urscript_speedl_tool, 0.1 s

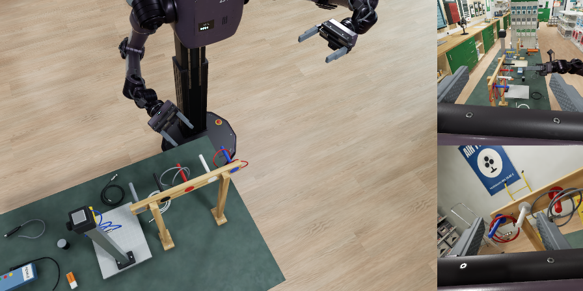R -78 929 571, 67 -5 -74, -64 46 -61, 70. L 335 701 757, -82 7 -56, -56 12 82, 110. Base. Camera 2174, 4 87 50, 100 -5 0

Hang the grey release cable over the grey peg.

speedl(in_tool([-0.058, 0.086, 0.035, -0.44, 0.20, 0.52]), a=5) # right
rq_move(93) # right
speedl(in_tool([0.000, 0.000, 0.000, 0.00, 0.00, 0.00]), a=5) # left
rq_move(0) # left
set_base([0.000, 0.000, 0.00])
